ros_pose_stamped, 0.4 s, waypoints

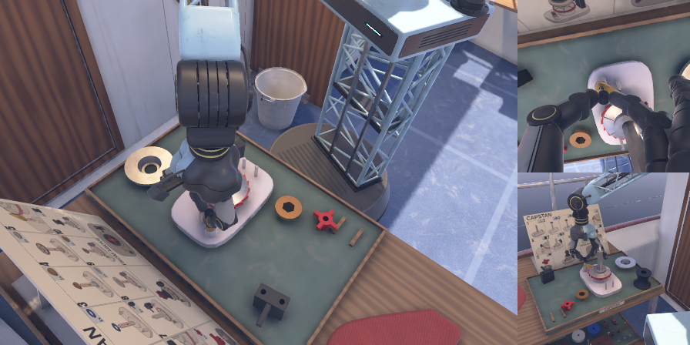R 700 370 118, 5 -3 -100, 18 -98 4, 12, tips 0 -19 175, 30 97 176, 0 16 177, -30 94 176. Camera 820 709 699, -33 -51 -79, -88 47 7
pose: {position: {x: 0.7002, y: 0.3702, z: 0.1183}, orientation: {x: 0.996, y: 0.090, z: 0.023, w: 0.017}}
gripper: {position: 0.0117}
thumb: {thumb_x: 0.0000, thumb_y: -0.0187, thumb_z: 0.1755}
index: {index_x: 0.0303, index_y: 0.0970, index_z: 0.1758}
middle: {middle_x: 0.0000, middle_y: 0.0163, middle_z: 0.1773}
ring: {ring_x: -0.0303, ring_y: 0.0944, ring_z: 0.1763}

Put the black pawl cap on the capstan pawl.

pose: {position: {x: 0.7002, y: 0.3723, z: 0.1166}, orientation: {x: 0.996, y: 0.089, z: 0.021, w: 0.016}}
gripper: {position: 0.0000}
thumb: {thumb_x: 0.0000, thumb_y: -0.0088, thumb_z: 0.1720}
index: {index_x: 0.0303, index_y: 0.0973, index_z: 0.1757}
middle: {middle_x: 0.0000, middle_y: 0.0011, middle_z: 0.1715}
ring: {ring_x: -0.0303, ring_y: 0.0945, ring_z: 0.1762}
